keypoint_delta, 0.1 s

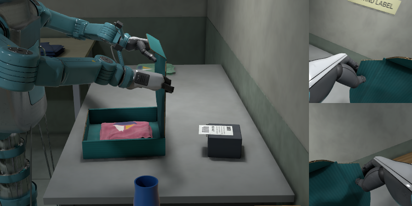R 26 425 1286, 43 50 75, 87 -1 -50, 0, tips 15 44 121, 21 55 124, 5 59 124. L 2 426 1626, 50 50 -71, -82 0 -57, 0, tips 14 -42 123, 21 -53 125, 3 -56 124. Base. Camera 681, 0 35 94, 100 1 0

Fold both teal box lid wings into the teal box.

R479501503511500494510500492t505525487i499481491m500489495 L500500500500501501500501502t506468482i499518491m503519489 B500500500
